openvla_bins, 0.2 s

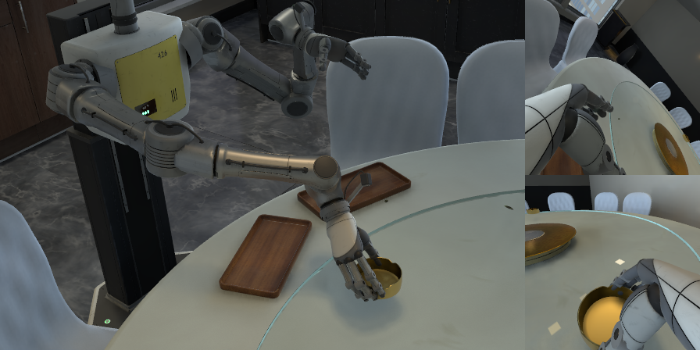R 243 211 1443, 61 73 30, -22 52 -82, 92, tips 10 -3 134, 26 105 136, 7 105 136, -12 103 131. L 214 -283 1793, 21 69 -70, -95 -2 -31, 104, tips 9 10 133, 25 -112 135, 6 -113 135, -11 -113 131. Camera 1030, -8 -85 -51

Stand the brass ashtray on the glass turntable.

131 135 131 128 128 128 190 128 128 128 128 128 128 128 128 128 128 128 128 128 128 128 128 128 128 255 128 128 128 128 128 128 128 128 128 128 128 128
